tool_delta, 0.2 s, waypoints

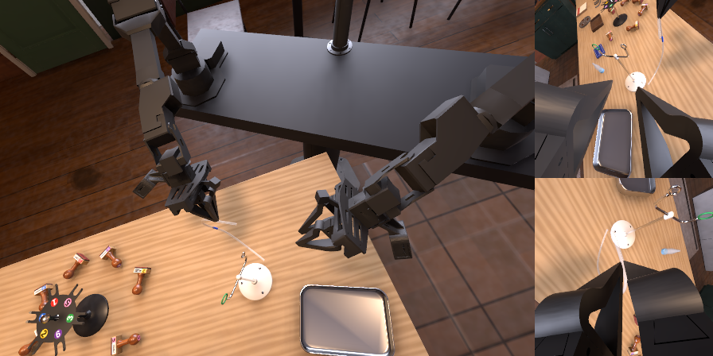R -201 504 153, 22 82 -52, 2 -54 -84, 3. L -6 450 93, -76 59 -27, 16 58 80, 29. Camera 1495, -14 90 42, 99 16 0

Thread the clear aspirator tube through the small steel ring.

R502515497494505531497 L503488539500503513499
